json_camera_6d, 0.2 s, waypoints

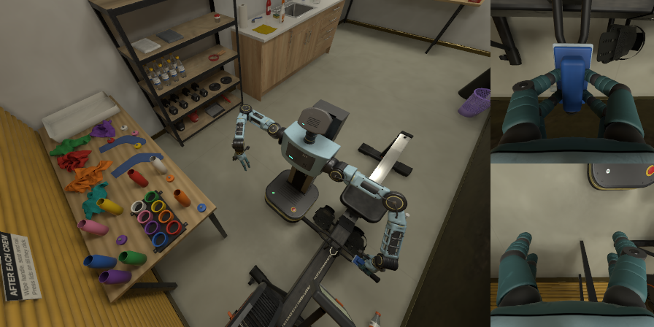R -31 -4 1330, 5 55 83, 70 57 -43, 112, tips 19 -66 131, 19 66 131, -19 66 131, -19 -66 131. L 715 609 1058, 6 55 83, 71 -61 35, 23, tips 19 20 130, 19 -19 131, -19 -19 131, -19 20 131. Base. Camera 1869, -5 -56 -83
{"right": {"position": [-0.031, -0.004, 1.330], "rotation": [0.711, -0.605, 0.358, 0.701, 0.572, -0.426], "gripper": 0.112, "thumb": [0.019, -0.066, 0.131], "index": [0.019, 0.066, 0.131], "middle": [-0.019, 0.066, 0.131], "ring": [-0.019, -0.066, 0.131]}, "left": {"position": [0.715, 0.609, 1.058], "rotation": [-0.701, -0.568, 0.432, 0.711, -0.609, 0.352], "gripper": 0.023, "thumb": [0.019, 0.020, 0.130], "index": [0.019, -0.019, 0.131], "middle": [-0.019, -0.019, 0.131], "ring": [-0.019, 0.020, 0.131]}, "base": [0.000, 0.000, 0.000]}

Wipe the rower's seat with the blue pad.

{"right": {"position": [-0.030, -0.005, 1.330], "rotation": [0.711, -0.604, 0.360, 0.701, 0.571, -0.427], "gripper": 0.112, "thumb": [0.019, -0.066, 0.131], "index": [0.019, 0.066, 0.131], "middle": [-0.019, 0.066, 0.131], "ring": [-0.019, -0.066, 0.131]}, "left": {"position": [0.703, 0.586, 1.042], "rotation": [-0.700, -0.571, 0.429, 0.712, -0.608, 0.352], "gripper": 0.008, "thumb": [0.019, -0.006, 0.119], "index": [0.019, 0.022, 0.102], "middle": [-0.019, 0.022, 0.102], "ring": [-0.019, -0.023, 0.103]}, "base": [0.000, 0.000, 0.000]}
